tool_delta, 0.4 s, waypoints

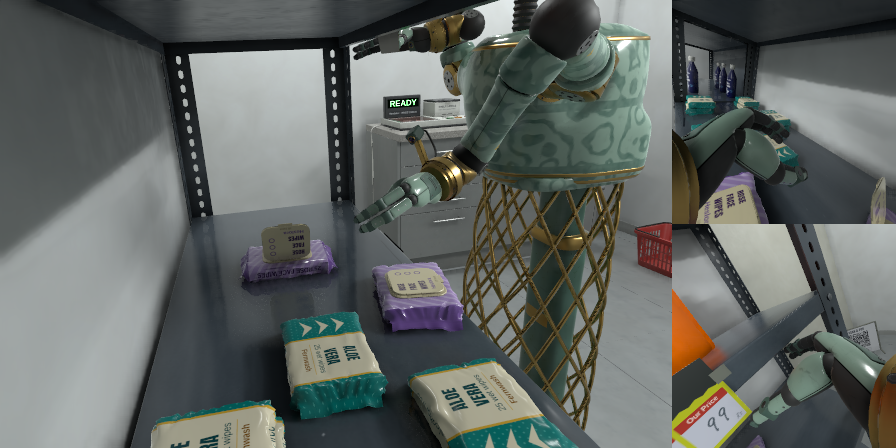R 78 -46 892, -74 28 -61, -64 0 77, 81, tips 13 -10 103, 18 89 104, 3 90 105. L 30 183 548, -88 48 -3, 8 20 98, 47, tips 12 -9 104, 18 -69 106, 3 -70 105. Camera 310, -2 33 94, 100 5 0

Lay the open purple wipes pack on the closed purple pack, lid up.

R500500498500500500500 L572558606531467498501t500501500i500500500m500500500
